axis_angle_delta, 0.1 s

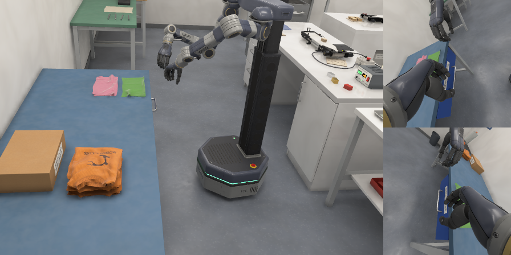R 507 -147 894, 6 8 -100, 42 90 9, 36, tips 15 22 124, 21 72 125, 4 72 125, -13 73 122, -28 75 109. L 509 91 902, 2 -5 -100, -34 94 -6, 36, tips 15 -21 125, 21 -72 125, 4 -72 125, -13 -73 122, -28 -74 109. Base. Camera 993 1914 1727, -27 -81 -52, -96 28 7

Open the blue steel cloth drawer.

right position: 0.1 1.1 -1.3; rotation: 0.30 -0.25 -0.92 7.4; gripper: 3.7; thumb: 0.0 0.0 0.0; index: 0.0 0.1 0.0; middle: 0.0 0.1 0.0; ring: 0.0 0.1 0.0; little: 0.0 0.1 0.0
left position: 0.0 0.0 0.0; gripper: 3.6; thumb: -0.1 0.1 0.0; index: 0.0 0.1 0.0; middle: 0.0 0.1 0.0; ring: 0.0 0.0 0.0; little: 0.0 0.0 0.0
base: 0.0 0.0 0.0
